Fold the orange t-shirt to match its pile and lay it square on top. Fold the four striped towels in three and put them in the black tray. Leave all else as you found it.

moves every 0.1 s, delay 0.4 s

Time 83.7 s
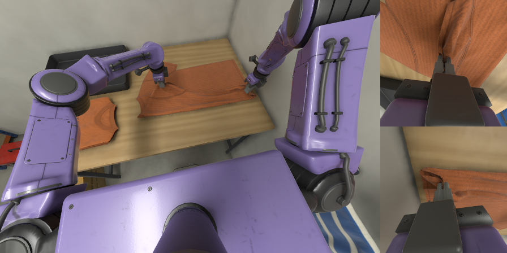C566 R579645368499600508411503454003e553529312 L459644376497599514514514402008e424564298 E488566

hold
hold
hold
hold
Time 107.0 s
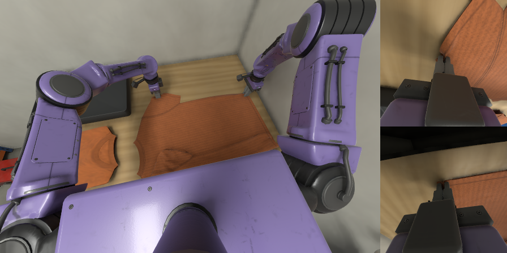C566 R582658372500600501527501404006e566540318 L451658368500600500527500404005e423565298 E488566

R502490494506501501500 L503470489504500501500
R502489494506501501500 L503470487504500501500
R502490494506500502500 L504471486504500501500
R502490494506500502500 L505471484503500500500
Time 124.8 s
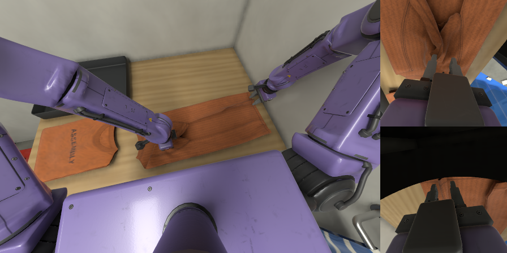C566 R587649355496598517529518406033e578524304 L474645292498600509528509405034e437517275 E488566

R495481488496496499500 L510483500498496500500
R494481488496496499500 L511484501498496499500
R492480489495496499500 L513484502498496499500
R490480490495496499500 L514483502498496499500
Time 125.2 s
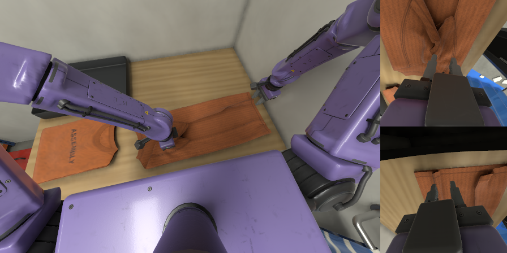C566 R586642350497599510533511406033e572519300 L476639291499600505533505406035e430516273 E488566

R490481492496497499500 L513484502498497500500
R491484493496497499503 L513486503498497500503e497501501
R493488495497498499500 L510490502
R494491496498498499500 L508493502499498499500
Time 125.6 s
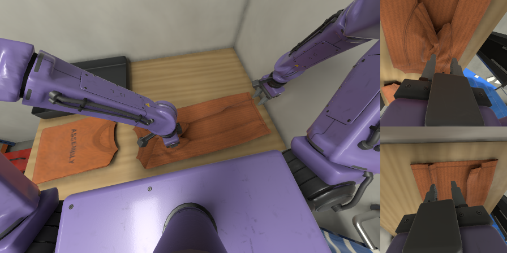C566 R584635345498600505538505408037e568514295 L481633291500600502538502407038e428515272 E488566

R496495498499499500500 L504496501
hold
hold
hold
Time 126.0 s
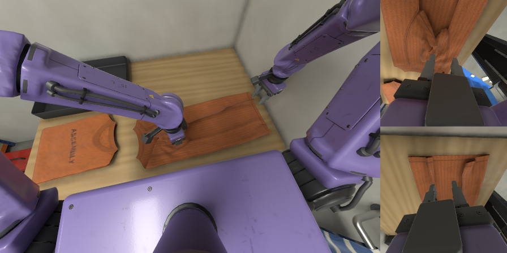C566 R581629343500600501541501409040e563510292 L485628292500600500541500409041e427515272 E488566

hold
L500500500
hold
hold
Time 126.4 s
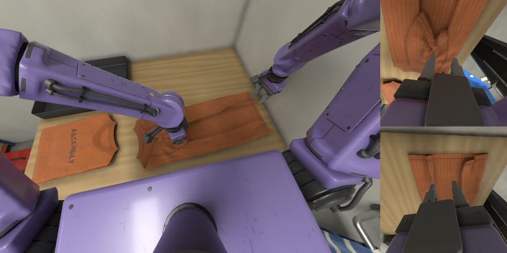C566 R580628343500600500542500409040e562510291 L486627292501600500542500409041e427515271 E488566

B500500502
B500500508
B500500518
B500500528
B500500537
R498499501 B500500545
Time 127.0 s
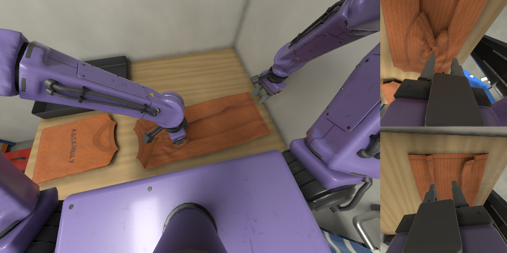C566 R580628343500600500542500409040e562510290 L486627292501600500542500409041e427515272 E488566

L499500500 B500500553
B500500559
B500500565
B500500571
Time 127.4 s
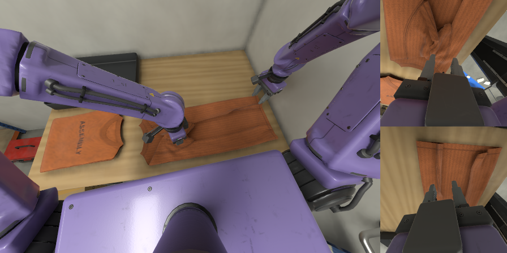C566 R580628343499600500542500409040e562510291 L486627292501600500542500409041e427515271 E488566

R499500500 B500500576
B500500578
L499500499 B500500580
B500500582
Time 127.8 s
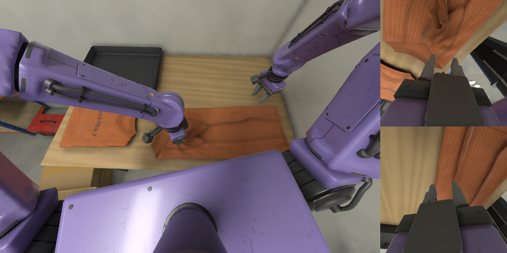C566 R580628343499600500542500409040e562510291 L486627292501600500542500409041e427515271 E488566

B500500583
B500500582
B500500579
B500500576
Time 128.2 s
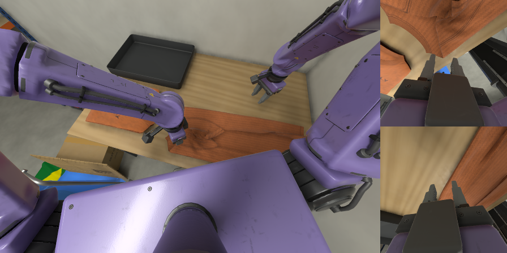C566 R580628343500600500542500409040e562510291 L486627292501600500542499409041e427515271 E488566

B500500572
B500500567
B500500560
L501500500 B500500553
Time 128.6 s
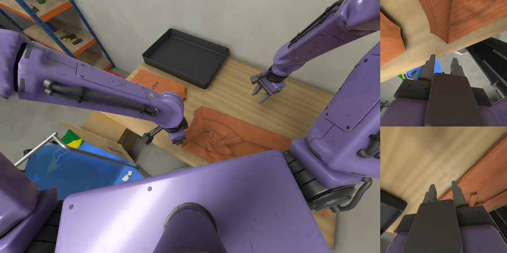C566 R580628343500600500542500409040e564510289 L486627292501600500542499409041e428515273 E488566

R501500499 B500500546
B500500538
B500500529
B500500520
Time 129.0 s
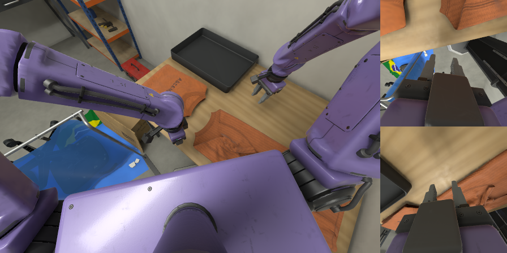C566 R580628343500600500542500409040e562510291 L486627292501600500542499409041e427515271 E488566

R501500500 B500500510
R502500499 L501500500
hold
hold
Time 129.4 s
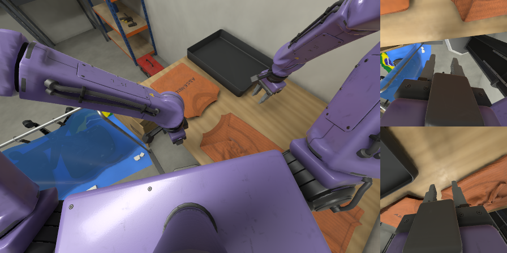C566 R580628343500600500542500409040e562510291 L486627292501600500542499409041e427515271 E488566

hold
hold
E498498
E490487
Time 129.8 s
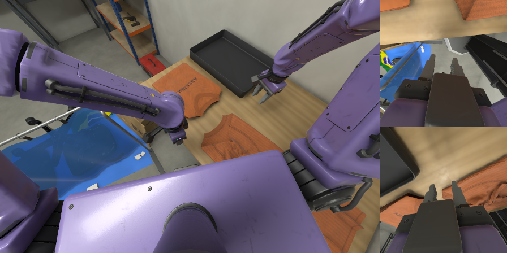C566 R580628342500600500542500409040e562510291 L486627292501600500542500409041e427515271 E488566

E479472
E474465
E480473
hold
hold
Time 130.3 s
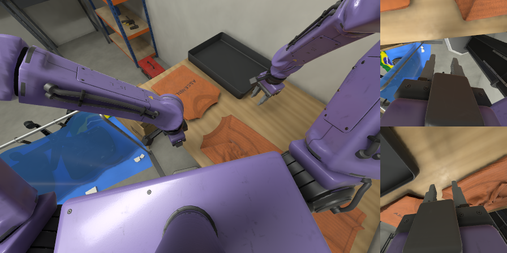C564 R578629344500600500544500410040e561510291 L485627291501600500544500410041e426516270 E487565

hold
hold
hold
hold
